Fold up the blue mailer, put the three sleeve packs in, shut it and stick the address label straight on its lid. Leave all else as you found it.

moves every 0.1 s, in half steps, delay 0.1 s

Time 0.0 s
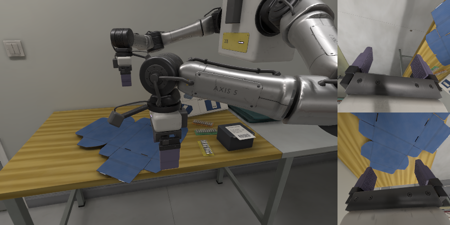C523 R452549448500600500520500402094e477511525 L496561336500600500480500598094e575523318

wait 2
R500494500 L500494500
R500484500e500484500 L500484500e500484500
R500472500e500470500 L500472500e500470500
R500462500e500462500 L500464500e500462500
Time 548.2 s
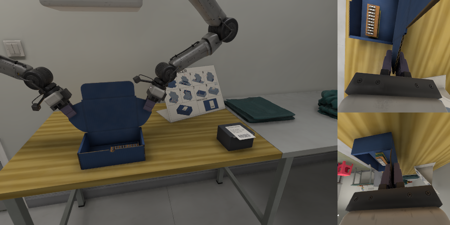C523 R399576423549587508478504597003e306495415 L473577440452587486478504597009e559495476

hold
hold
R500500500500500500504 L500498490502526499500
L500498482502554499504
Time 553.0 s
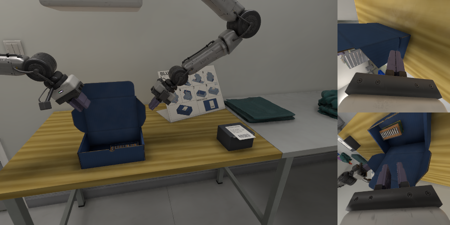C523 R424559405552582525415552506014e322504375 L478574438434575490574567511000e573491453

R580456524473486455496
R573448535474488456500
R551440549485492473497
R529438559495498491500e519532552
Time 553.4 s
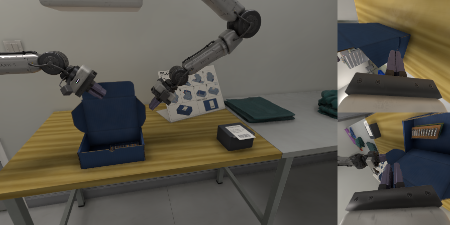C523 R440549412574565517436576487002e327511381 L478574438434575490574567511000e573491453

R509450573499500498500e509526568
R495468585
R487484581
R487496566
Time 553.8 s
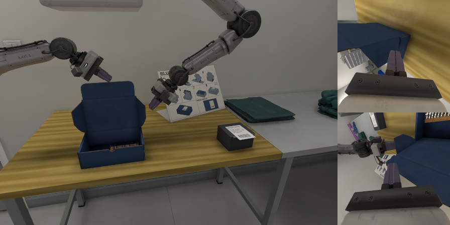C523 R441539428575564517437577486000e329517394 L478574438434575490574567511000e573491453

R492500538
R497500513
hold
hold
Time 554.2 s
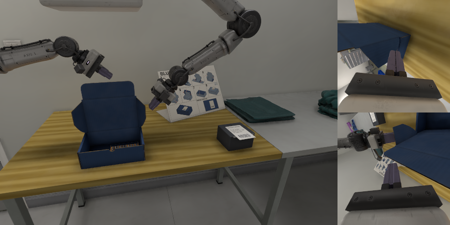C523 R440539435575564517437577486000e328517402 L478574437434575490574567511000e573491453

hold
R500516497
R499530493
R502522483
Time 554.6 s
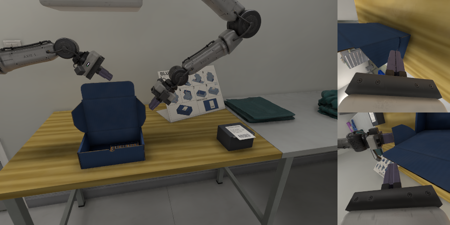C523 R440541435575564517437577486000e328517402 L478574438434575490574567511000e573491453

R505510475
R506512469
R506514469
R506518466
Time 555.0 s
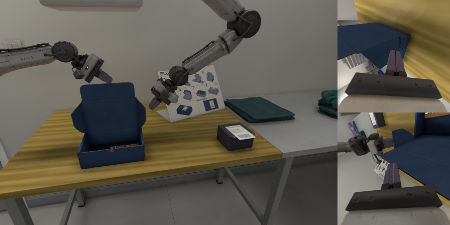C523 R441542429575563517438577486000e328516398 L478574437434575490574567511000e573491453

R508522462
R508528460
R509534461
R507544468
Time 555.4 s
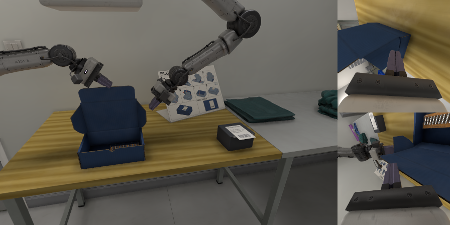C523 R443545420576563517439578486000e329516391 L478574437434575490574567511000e573491453

R505552475
R503552482
R503548485
R502548493
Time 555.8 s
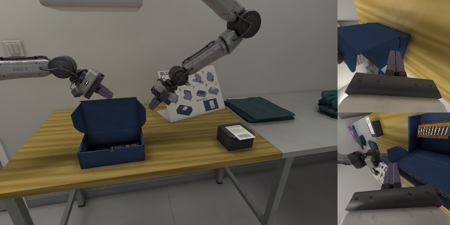C523 R444555415575564517438577486000e331516385 L478574437434575490574567511000e573491453

R500548500
R498548510
R497544515
R497526513
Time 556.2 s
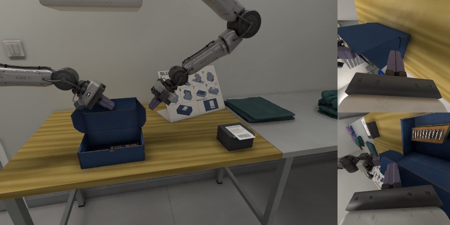C523 R444564415575564517438577486000e332517386 L478574437434575490574567511000e573491453

hold
R500504500
hold
R500502497 L500500500
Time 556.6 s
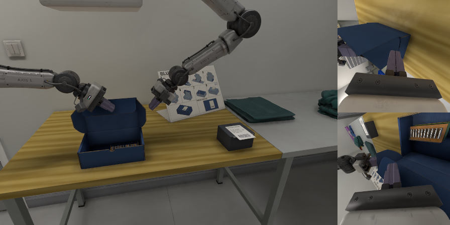C523 R444566416575564517438577486000e333517387 L478574437434575490574567511000e573491453

R505492475
R505484449
R486482439
R457486445
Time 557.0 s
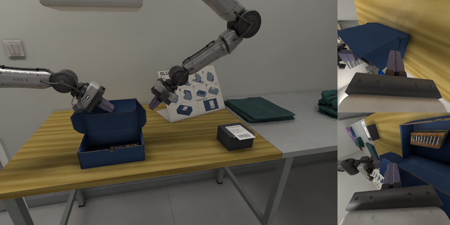C523 R445564409575564517437577486000e333516382 L478574437434575490574567511000e573491453

R428494461
R411502475
R405506483
R403506484
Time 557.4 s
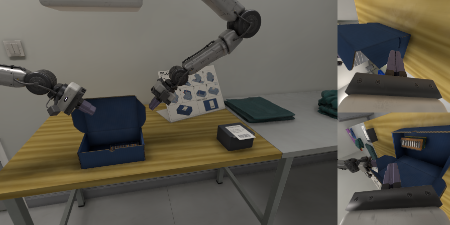C523 R428563401575564517437576486000e322505376 L478574437434575490574567511000e573491453

R403508490
R404512497
R410518517498500507500
R420524538496500514500
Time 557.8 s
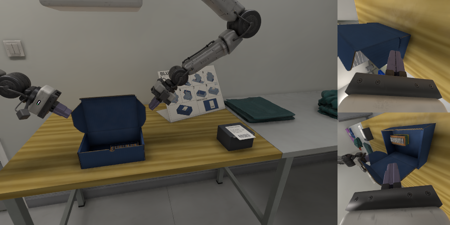C523 R407565400574565517437576486000e308490377 L478574437434575490574567511000e573491453

R447530562497496515500
R476532577497492513500
R501526577498490510500
R511520566498492507500
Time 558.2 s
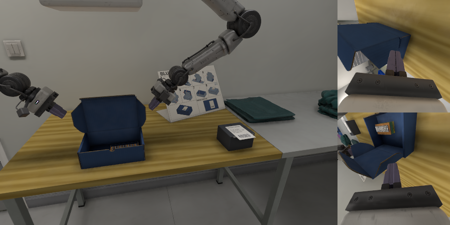C523 R397572414567572518430569481000e304488387 L478574437434575490574567511000e573491453

R508512538498496504500
R503504513
hold
hold
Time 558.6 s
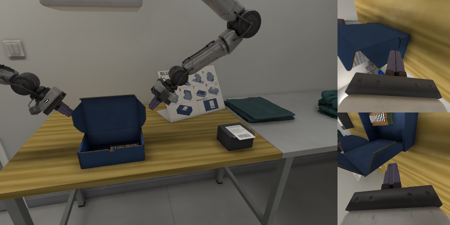C523 R399574421564574519429567479000e305492392 L478574437434575490574567511000e573491453

hold
R511500504 L483500498
R522500508e510518509 L465500495
R525500511e512520511 L458500496
R525500511e513520510 L459500498
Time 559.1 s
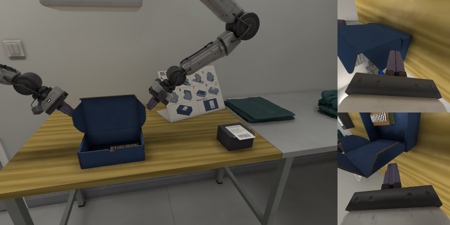C523 R401574421564574519429567479000e306494392 L474574437434575490574567511000e571493453

R528500508 L464498494
R528500505 L470498491
R529500504 L470500491
R528500505 L474500493
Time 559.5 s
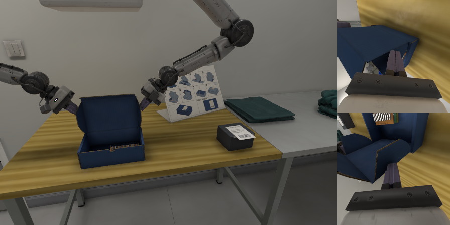C523 R407574423564574519429567479000e309498394 L466574436434575490574566511000e567499452

R518500503 L481500495
R518500503
hold
hold
